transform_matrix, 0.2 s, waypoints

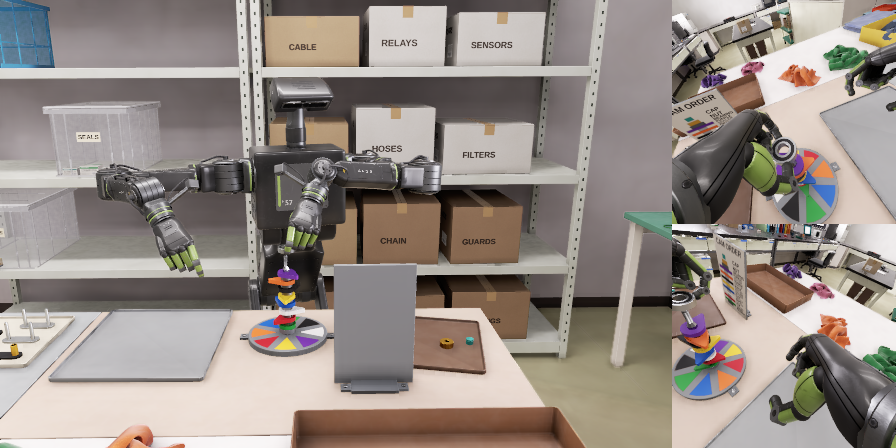R 453 -322 202, -6 37 -93, 98 17 0, 40, tips 15 9 115, 15 85 116, 6 44 74, -10 40 66, -21 39 60. L 456 -114 229, -8 -37 -93, -97 24 -1, 23, tips 16 -21 107, 17 -72 108, 7 -45 63, -11 -42 56, -22 -41 51. Base. Camera 1701 -311 642, -93 24 -26, 25 97 0
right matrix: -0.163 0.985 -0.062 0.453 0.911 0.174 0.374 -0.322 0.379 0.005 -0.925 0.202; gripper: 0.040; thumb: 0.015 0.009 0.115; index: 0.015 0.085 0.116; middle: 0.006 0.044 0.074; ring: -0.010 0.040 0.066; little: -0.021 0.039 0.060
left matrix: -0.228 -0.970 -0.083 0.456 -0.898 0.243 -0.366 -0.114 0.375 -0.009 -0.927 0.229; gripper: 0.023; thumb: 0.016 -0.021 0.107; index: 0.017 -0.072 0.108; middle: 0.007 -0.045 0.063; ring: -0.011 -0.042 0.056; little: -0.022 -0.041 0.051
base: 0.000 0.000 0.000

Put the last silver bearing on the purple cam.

right matrix: -0.162 0.985 -0.054 0.453 0.912 0.171 0.372 -0.322 0.376 0.011 -0.927 0.201; index: 0.015 0.083 0.116; ring: -0.010 0.040 0.065
left matrix: -0.233 -0.968 -0.088 0.453 -0.896 0.249 -0.367 -0.116 0.377 -0.007 -0.926 0.227; gripper: 0.009; thumb: 0.017 -0.029 0.104; index: 0.018 -0.065 0.105; ring: -0.010 -0.042 0.056
base: 0.000 0.000 -0.001
